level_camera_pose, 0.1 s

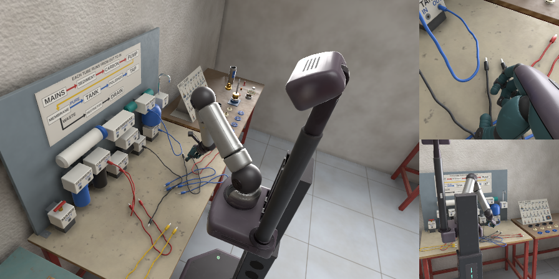R 19 1050 1140, -53 84 -13, 18 26 95, 20, tips 17 22 107, 17 71 108, 6 43 75, -10 40 66, -21 39 59. Base. Camera 1161, 9 62 78, 99 -14 0
R505763535447584487518526595020t500500500i500500500m500500500r500500500l500500500 B500500500

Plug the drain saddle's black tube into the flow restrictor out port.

R507746531451586485515525596018t500501500i499498500r500500499l500501499
